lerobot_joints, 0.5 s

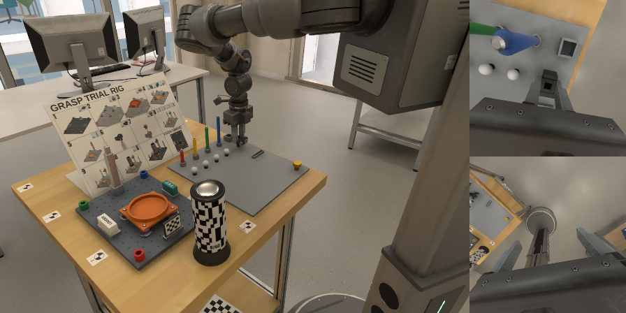R joints 134 35 -89 141 -76 42 -159, 330 -202 489, 0 0 -100, 0 -100 0, 110. L joints 77 27 -114 81 -59 -8 -8, 528 250 48, 0 0 -100, 47 -88 0, 25. Torso joints 944. Base. Camera -428 604 601, 80 -28 -53, -34 -94 -1
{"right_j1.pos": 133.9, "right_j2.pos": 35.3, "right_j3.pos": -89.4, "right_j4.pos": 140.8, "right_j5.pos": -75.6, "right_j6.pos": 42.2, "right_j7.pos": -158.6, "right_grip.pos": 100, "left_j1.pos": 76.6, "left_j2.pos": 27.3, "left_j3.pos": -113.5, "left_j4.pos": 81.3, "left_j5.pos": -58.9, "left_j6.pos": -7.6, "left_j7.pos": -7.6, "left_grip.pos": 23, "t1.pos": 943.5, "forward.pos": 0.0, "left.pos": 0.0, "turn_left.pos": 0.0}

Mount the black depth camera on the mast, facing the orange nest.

{"right_j1.pos": 134.0, "right_j2.pos": 35.3, "right_j3.pos": -89.4, "right_j4.pos": 140.9, "right_j5.pos": -75.6, "right_j6.pos": 42.3, "right_j7.pos": -158.5, "right_grip.pos": 100, "left_j1.pos": 77.6, "left_j2.pos": 27.8, "left_j3.pos": -113.1, "left_j4.pos": 82.6, "left_j5.pos": -60.0, "left_j6.pos": -7.4, "left_j7.pos": -6.9, "left_grip.pos": 0, "t1.pos": 943.6, "forward.pos": 0.0, "left.pos": 0.1, "turn_left.pos": 0.0}
